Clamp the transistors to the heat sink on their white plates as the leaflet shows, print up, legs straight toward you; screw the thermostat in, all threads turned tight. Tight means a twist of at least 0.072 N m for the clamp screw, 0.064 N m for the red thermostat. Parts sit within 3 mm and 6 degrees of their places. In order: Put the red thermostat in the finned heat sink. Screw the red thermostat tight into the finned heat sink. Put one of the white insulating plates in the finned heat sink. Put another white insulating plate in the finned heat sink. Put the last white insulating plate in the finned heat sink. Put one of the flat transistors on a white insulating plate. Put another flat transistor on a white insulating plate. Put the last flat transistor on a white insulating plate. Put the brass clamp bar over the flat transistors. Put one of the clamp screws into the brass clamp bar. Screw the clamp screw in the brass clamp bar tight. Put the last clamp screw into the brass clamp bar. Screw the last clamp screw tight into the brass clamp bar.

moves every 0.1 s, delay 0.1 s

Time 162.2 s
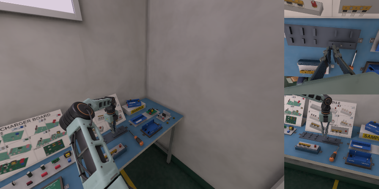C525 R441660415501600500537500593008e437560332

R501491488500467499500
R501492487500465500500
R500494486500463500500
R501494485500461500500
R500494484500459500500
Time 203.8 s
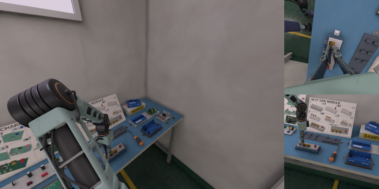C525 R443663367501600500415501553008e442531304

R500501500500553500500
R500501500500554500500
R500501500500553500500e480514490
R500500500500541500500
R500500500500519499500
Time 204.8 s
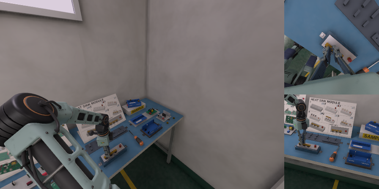C525 R442662367501600500487500599018e432537300

hold
R500501500500497500500
R500501500500479500500
R500501500500459500500
R501501500500451500500
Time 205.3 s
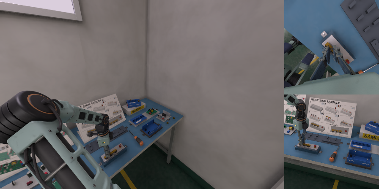C525 R442662367501600500457501590014e435535301

R501501500500449500500
R501500500500449500500
R500500500500452500500e515492507
R500501501500468501500
R500501500500484500493
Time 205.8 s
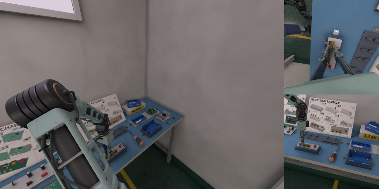C525 R443662367500600499404500527014e444530305

R500501500500494500486
hold
R500500500
hold
hold
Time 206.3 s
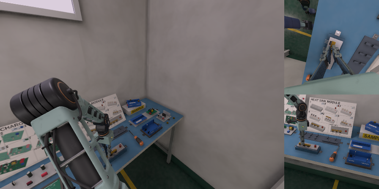C525 R443663367500600499402501522008e444530305

R500500500500504500500
R500500500500523500500
R500500500500543500500
R500501500500552500500e480510490
R500501500500553500500
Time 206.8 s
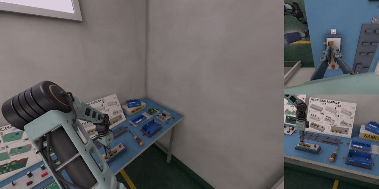C525 R443663367500600500427500569008e439533303

R500501500500553500500
R500501500500550500500
R500500500500531499500
hold
hold
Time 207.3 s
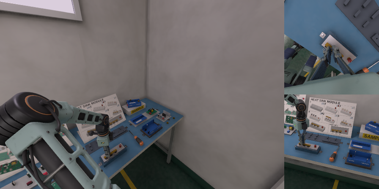C525 R443663367501600500487500599008e432537300

hold
R500500500500500500510
R500500500500500500506
hold
hold
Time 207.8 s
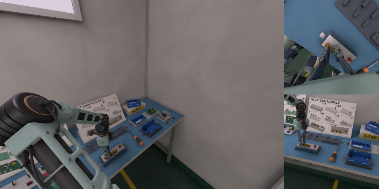C525 R442662367501600500487500599014e432537300

R500501500500488500500
R500501500500468500500
R501501500500454500500e514490507
R501501500500449500500
R501501500500449500500
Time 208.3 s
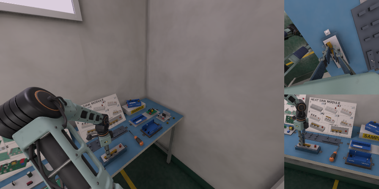C525 R442663367501600500433501574014e438533302

R501501500500450500500
R500501500500459500500
R499501501500476501500
R499501500500490501493
R500501501500497500486
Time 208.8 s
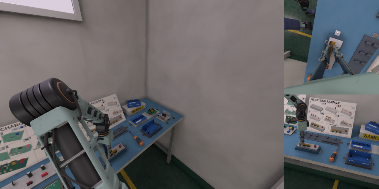C525 R442663367500600500403500522014e445530306

hold
hold
hold
hold
R500501500500513500500
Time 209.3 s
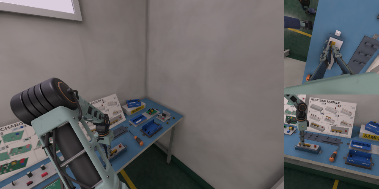C525 R443663367500600500402501522007e444530306

R500501500500534500500e486507493
R500501500500549500500
R500501500500553500500
R500501500500553500500
R500501500500554500500
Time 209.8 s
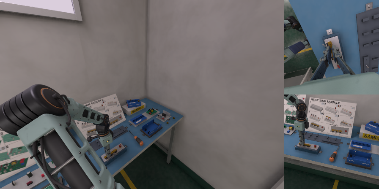C525 R443663367500600500451500587008e436534301

R500501500500542500500e482513492
R500501500500521500500
hold
hold
R500501500500500500510
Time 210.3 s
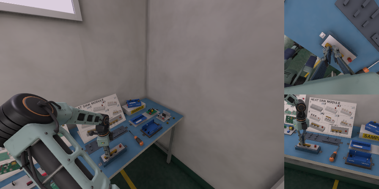C525 R443663367500600500487500599007e432538299

R500501500500500500506
hold
hold
hold
hold
R500494500500501500500
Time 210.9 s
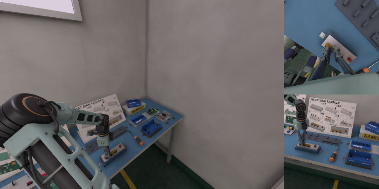C525 R443663367500600500487500599013e432538299

R500487503500502500500
R502485516500507500500
R503488532499513500508
R504492545499517500500
R505495550500519500500
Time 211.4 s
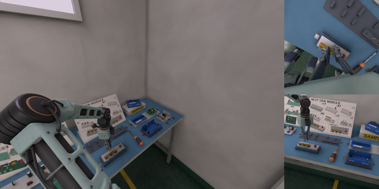C525 R444656380501600499505501600022e431541305

R506498552501521500500
R505502552501523500500
R505504552501523500500
R505506552501523501500
R505509549501523501500
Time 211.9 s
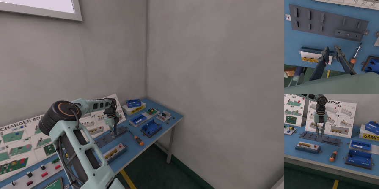C525 R447657408501600499546500589022e433558327

R504512543501522500500
R502514533501519501500
R502515523501516501500
R501514513502511501500e502516508
R499510504502506500500
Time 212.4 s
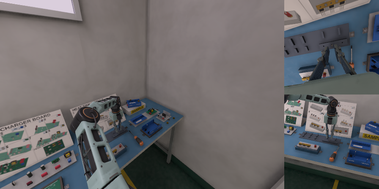C525 R448665424501600499572500569022e439573340

R499505500501502500500
hold
R501501501
hold
R500500500
hold
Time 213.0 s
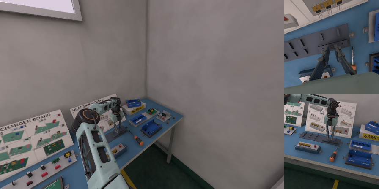C525 R448666424501600500574499568022e439574340

hold
R500503500
R500506501
R500507501
R500505500
R500503500
